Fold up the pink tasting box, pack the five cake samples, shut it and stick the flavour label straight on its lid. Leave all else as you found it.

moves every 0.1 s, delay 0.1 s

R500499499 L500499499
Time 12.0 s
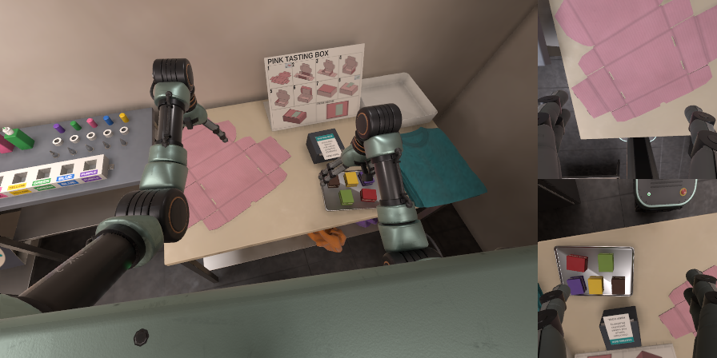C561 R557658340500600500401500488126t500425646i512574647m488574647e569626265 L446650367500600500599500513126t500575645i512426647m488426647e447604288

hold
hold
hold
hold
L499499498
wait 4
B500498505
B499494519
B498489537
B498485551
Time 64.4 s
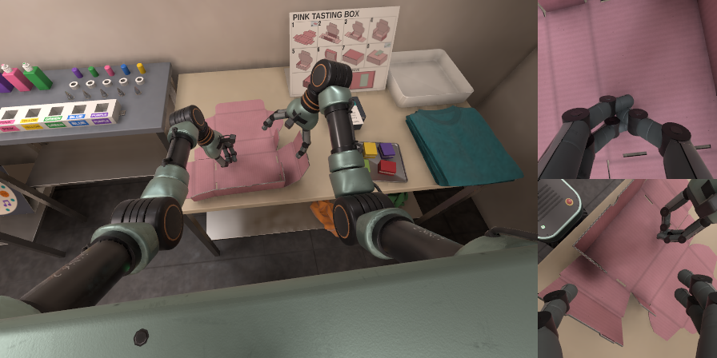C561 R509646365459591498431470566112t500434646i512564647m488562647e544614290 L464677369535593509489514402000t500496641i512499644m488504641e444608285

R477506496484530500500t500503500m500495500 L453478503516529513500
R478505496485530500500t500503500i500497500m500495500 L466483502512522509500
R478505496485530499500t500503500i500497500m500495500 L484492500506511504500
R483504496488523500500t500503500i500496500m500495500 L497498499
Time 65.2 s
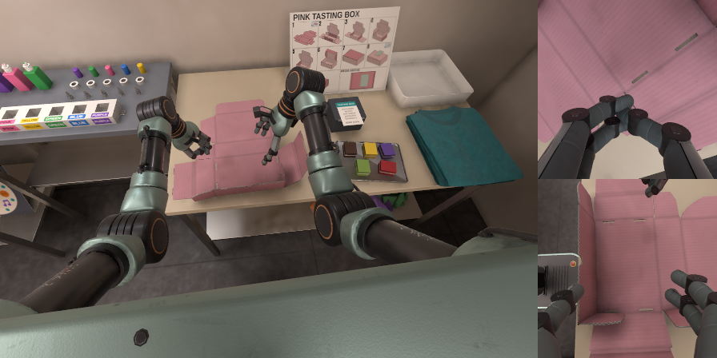C561 R495650363457590494487500599094t500442645i512556647m488551647e535612289 L444668371525595519448530420000t500496641i512499644m488504641e437612280

Rt500504500i500495500m500495500
Rt500504500m500495500
R501499497t500504500i500496500m500495500
R501498496t500504500i500495500m500495500 L501500499
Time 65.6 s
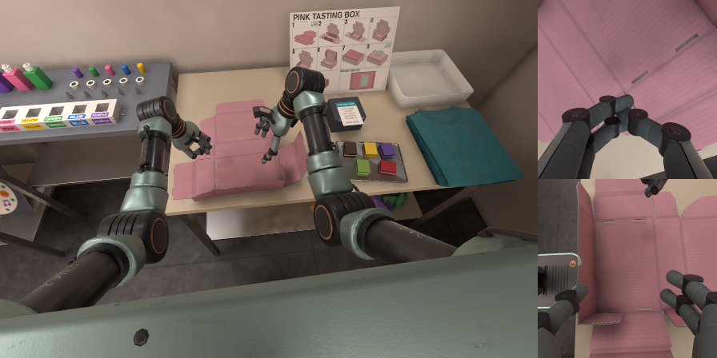C561 R495650363457590494487500599084t500447645i512551647m488545647e535612289 L444668371525595519448530420000t500496641i512499644m488504641e437612280

Rt500504500i500495500m500495500
Rt500504500i500495500m500495500
Rt500504500i500495500m500495500
Rt500504500i500495500m500495500
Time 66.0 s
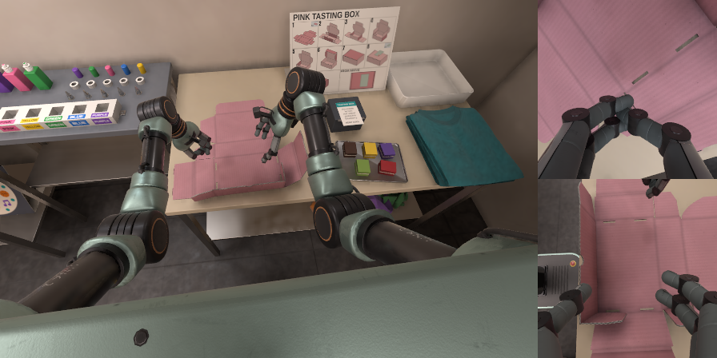C561 R495650363457590495487500599075t500451645i512546647m488539647e535613289 L445669371525595519448530420000t500496641i512499644m488504641e437612280

Rt500504500i500495500m500495500
Rt500504500i500495500m500495500 Lt500487491i500512494m500507497
Rt500505500i500495500m500495500 Lt500501502i500497502m500491506
Rt500505500i500495500m500495500 Lt500533512i500469509m500470511
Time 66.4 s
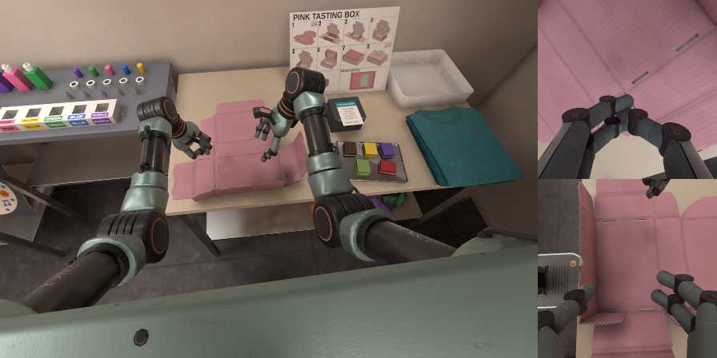C561 R495650363457590494487500599065t500456645i512540647m488534647e535613289 L445669371525595519448530420000t500496641i512499644m488504641e437612280

Rt500505500i500495500m500495500 Lt500564509i500445507m500433509
Rt500505500i500495500m500495500 Lt500568505i500436501m500429505
Rt500505500i500495500m500495500 Lt500553495i500455496m500448498
Rt500505500i500495500m500495500 Lt500527493i500473493m500476494
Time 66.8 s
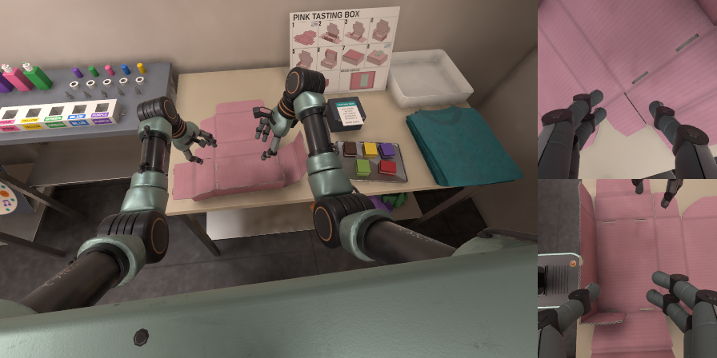C561 R495650363457590494487500599053t500461645i512535647m488529647e535613289 L445669371525595519448530420077t500547653i512453653m488454653e437612280

Rt500505500i500495500m500495500 Lt500514496i500487496m500487496
Rt500505500i500495500m500495500 Lt500505498
Rt500505500i500495500m500495500 Lt500503499
Rt500505500i500495500m500495500
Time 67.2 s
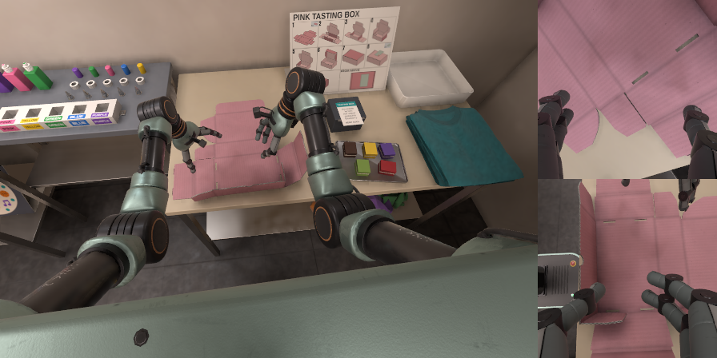C561 R495650363457590494487500599042t500467646i512529647m488523647e535613289 L445669371525595519448530420126t500574646i512427647m488428647e437612280

Rt500505500i500495500m500495500
Rt500505500i500495500m500495500
R499504498t500505500i500495500m500495500 L499499500501503502500t500494500i500506500m500506500
R495518498t500505500i500495500m500495500 L495502504505513506500t500487500i500512500m500512500
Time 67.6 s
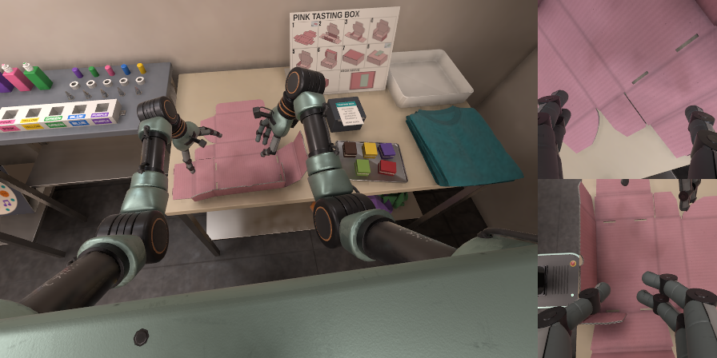C561 R495650363457590494487500599031t500473646i512524647m488517647e535613289 L445669371525595519448530420126t500576645i512426647m488426647e437612280

R491531497t500505500i500495500m500495500 L491505509508523509500i500512500
R489538497t500505500i500495500m500495500 L488507511509527511500t500490499i500511499m500510499
R488538498t500505500i500495500m500495500 L488507511509528511500t500493499i500511499m500510499
R489537497t500505500i500495500m500495500 L488507510509528511500t500494500i500511500m500510500
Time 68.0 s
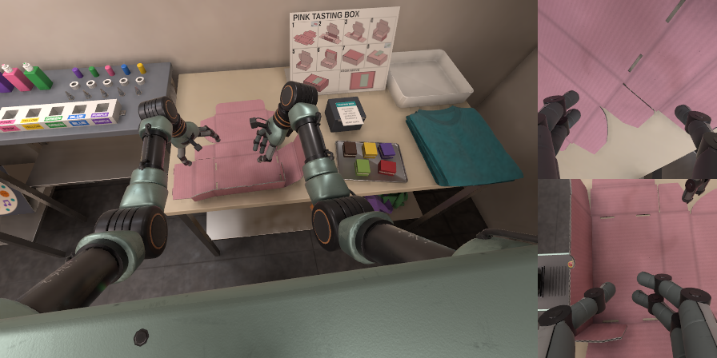C561 R491661362457590494487500599019t500479645i512518647m488512647e534613288 L441671374520596521425529440107t500563646i512439647m488439647e437610282

R489536497t500505500i500495500m500495500 L488506510510528511500t500494500i500512500m500511500
R491533497t500505500i500495500m500495500 L488506510510527511500t500494500i500513496m500512498
R493528498t500505500i500495500 L489505509509524510500t500492500i500512493m500511496
R497520498t500505500i500494500 L494503505505514506500t500492500i500513486m500512489
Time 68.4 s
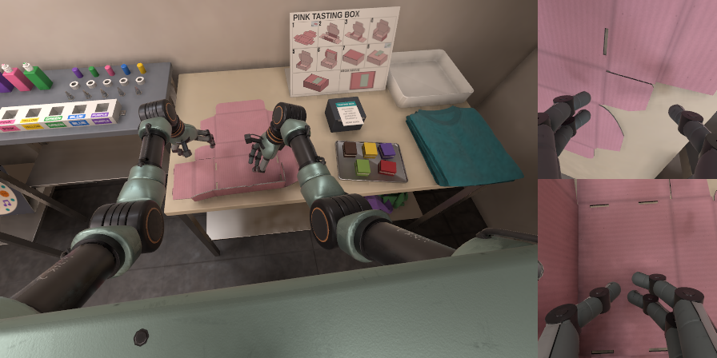C561 R487677361457590494487500599008t500485646i512513647m488506647e533612289 L436674379515595527405521478085t500555645i512454646m488452646e435608284

R500512499t500505500i500494500 Lt500491499i500511487m500513485
Rt500505500i500494500 Lt500491495i500504493m500510488
Rt500505500 L501499499500500500500t500491492i500503497m500504494
Rt500502499i500498499m500502501 Lt500490489i500501499m500501499
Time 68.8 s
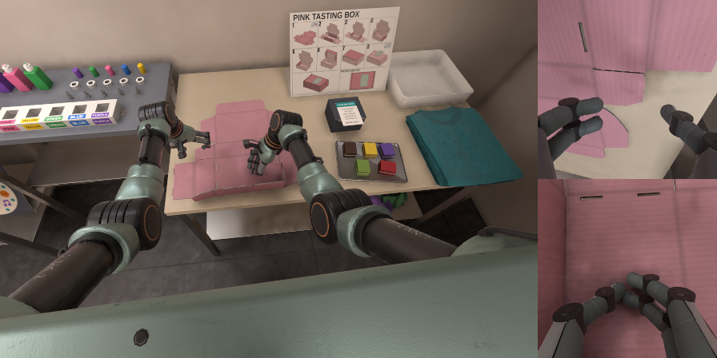C561 R485682362457590495487499599000t500490646i512506647m488502645e533611291 L434675381513595530402517491060t500545644i512468632m488468632e435608285

Rt500509496i500492497m500495499 Lt500489491i500500499m500501500
Rt500519490i500485493m500488495 Lt500490499i500505498m500505498
Rt500527483i500479488m500481490 Lt500503502i500501499m500500499
R503506495 Lt500501498m500499500
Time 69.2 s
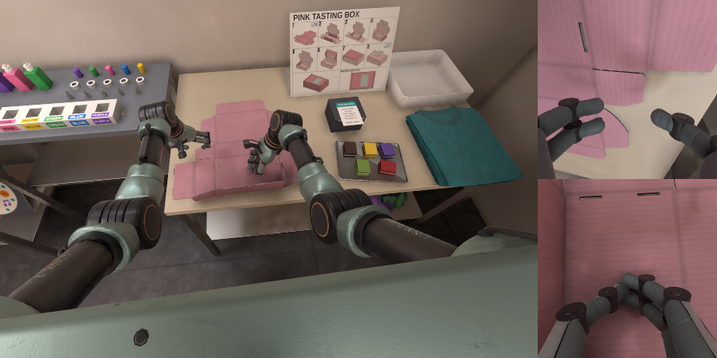C561 R485682362457590496487499599000t500494644i512501646m488501644e533611291 L434675381513595529402517491045t500532634i512469631m488470631e435607285

R503507495 Lt500499495i500501500m500499500
R503510495 Lt500492496i500505499m500505499
R503510494 Lt500500497i500499500m500499500
Rm500484492 Lt500501498i500498501
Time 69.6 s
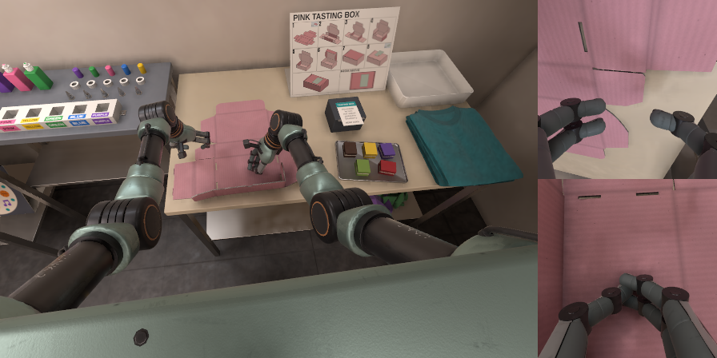C561 R485682363456590496487498599000t500497643i512500645m488499643e533610291 L434675381513595530402517491042t500531631i512472630m488471630e435607285

Lm500497501
hold
R504510493 Li500499500
R504511493 L501508499
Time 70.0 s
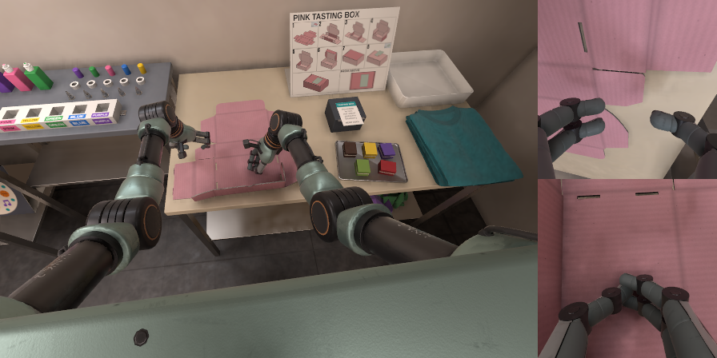C561 R485682363457590496487498599000t500498643i512500645m488499642e533610291 L434675381513595530402517491045t500532630i512470631m488470631e435607285

R504513493t500521486 L502520499
R504515493 L503525499
R504516493 L503521500
R505518492m500486494 L504515500
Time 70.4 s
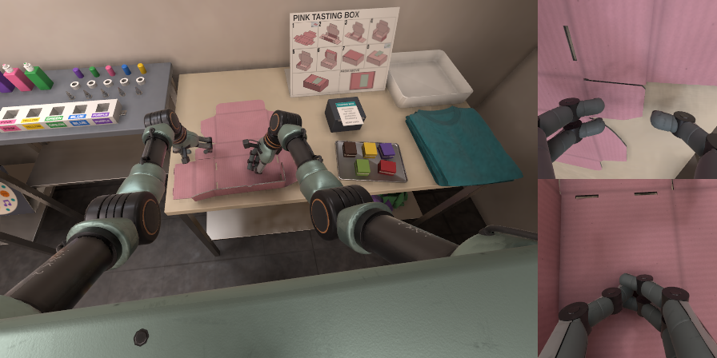C560 R485683364456590496487498599000t500498642i512500645m488497641e533610293 L435682381513595529402517491045t500532629i512470631m488470631e435606288

R505519491 L506508501
R505519490m500488496 L508503501
R506520490 L509502501
R506521490 L507502501
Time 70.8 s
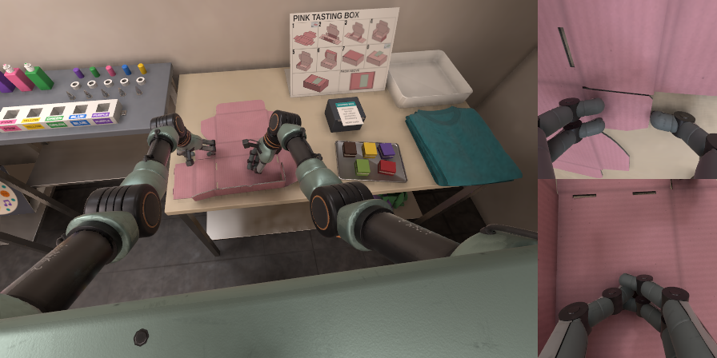C560 R485683365457590497487497599000t500499642i512499644m488495639e533609294 L437686382513594530402517491045t500532629i512470631m488470631e435603291

hold
L504501500t500498501
R506521489 L504499500
L504494500t500497501
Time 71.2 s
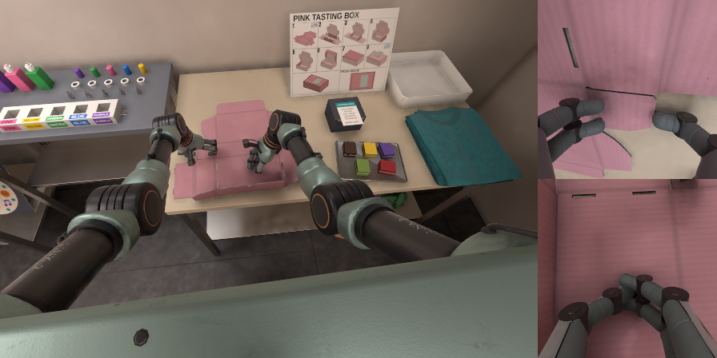C560 R485683365457590496487498599000t500499641i512499644m488495639e534608295 L438686382513595530402516491047t500534630i512469631m488470631e436603291

L505490501t500496500
L506485501
L508483502t500495499
L511482502t500494498
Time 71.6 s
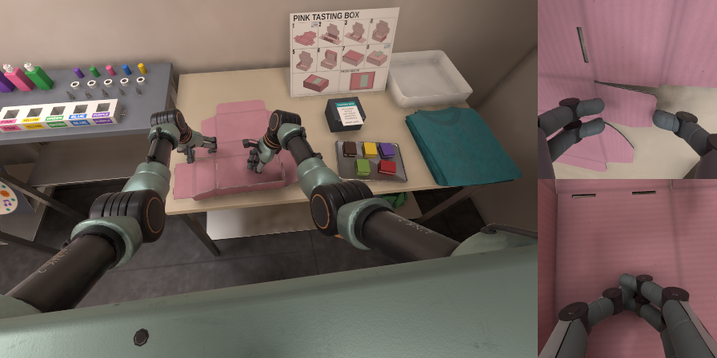C560 R485683365457590496487498599000t500499641i512499644m488495639e534608295 L439681382513595530402516491048t500534631i512469631m488470631e437605289

R506521489 L515481503
L518482503t500493498
L521485503t500493498
L524490504500500498500
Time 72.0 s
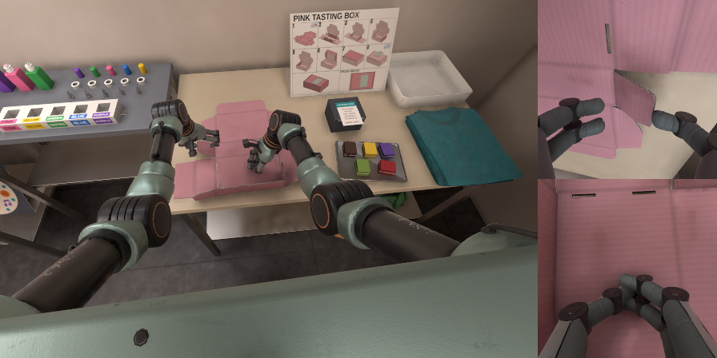C560 R485683365457590497487498599000t500499641i512499644m488495638e534608295 L443673383513595530402516491046t500533629i512470631m488470631e440607288

L526495505500501496500
L527500505500502494500
L527505504500502492500
L526508503501503490500t500503505
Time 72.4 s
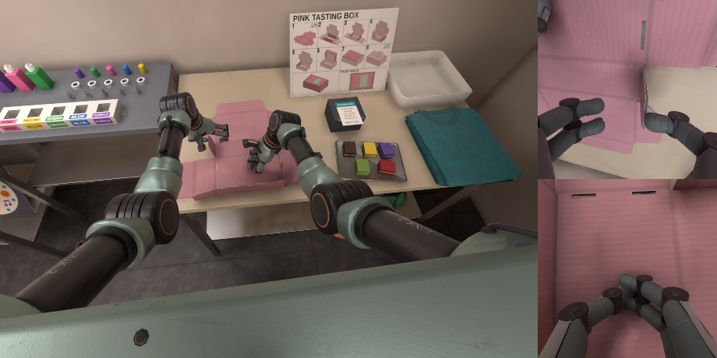C560 R485683366457590497487497599000t500499641i512499644m488495639e533608296 L452669385518593531403521493038t500525625i512469631m488470631e443605289

L526510502501503489500t500506506
L525507504501503489500t500505504
L524507503501503490500t500504502
L520510503501502493500t500504501
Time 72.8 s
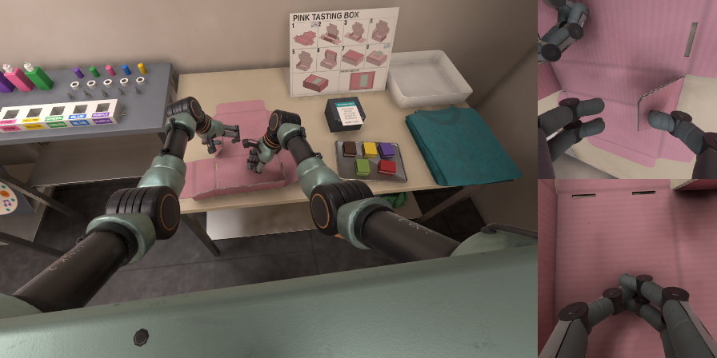C560 R485683365457590496487498599000t500499641i512499644m488495638e533608295 L463673386533589531407536497043t500530631i512469631m488470631e444604290

L516512502501501496500
L512511502504501498500
L509509501507500499500t500501499
L506506500506500500500t500500499
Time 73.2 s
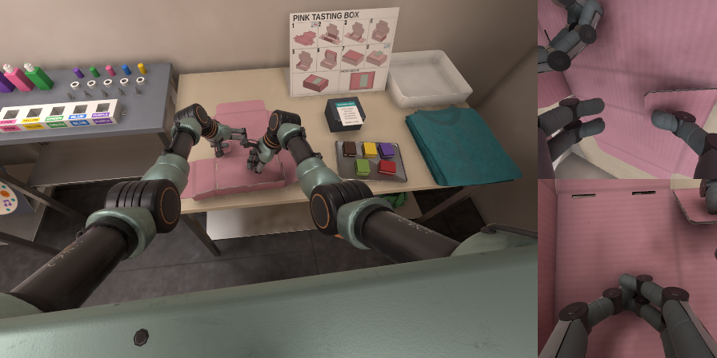C560 R485683365456590496487498599000t500499641i512499644m488495638e533608295 L469677386538586533409541500046t500533631i512469631m488470631e444601292

L503503500
Lt500499499
hold
Lt500499499
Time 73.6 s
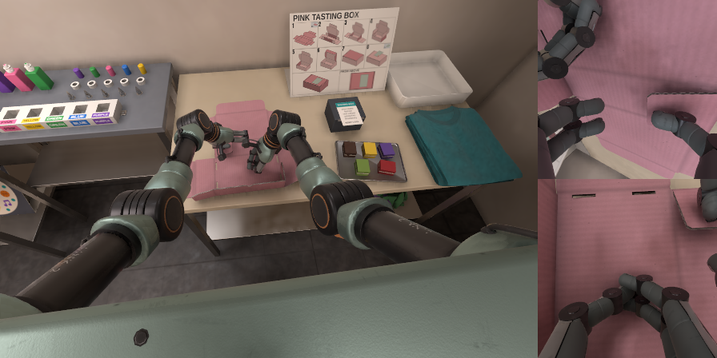C560 R485683365456590496487498599000t500499641i512499644m488495638e533608295 L470678386538585537409541502046t500533630i512469631m488470631e446604289

hold
L497498501497500500500
L494494501493500501500
L486488500493499503500
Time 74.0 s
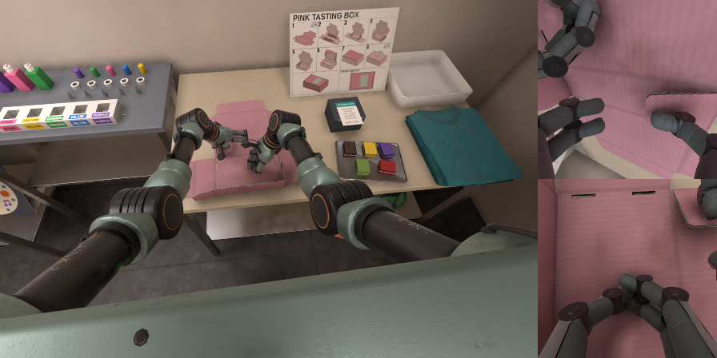C560 R485683365456590496487498599000t500499641i512499644m488495638e533608295 L469677386538586535409541501045t500532629i512469631m488470631e445603290

L478484498496498506500t500500501
L471487496498497510500
L469494497498496512500
Rt500519488 L471503499498496514500
